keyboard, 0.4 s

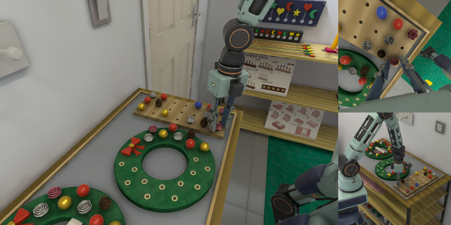R 167 416 510, 0 100 0, 91 0 41, 35. Base. Camera 471, 1 59 81, 100 -1 0

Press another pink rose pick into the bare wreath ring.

> x18
